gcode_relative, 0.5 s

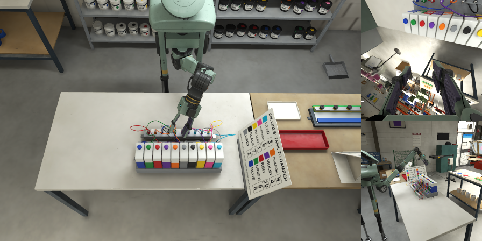R 890 -47 424, 49 -38 -78, 2 90 -43, 51. Base. Camera 1433 -83 1434, -51 4 -86, 3 100 3

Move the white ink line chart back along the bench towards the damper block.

M100 (base) 1.1 100.2 0.0
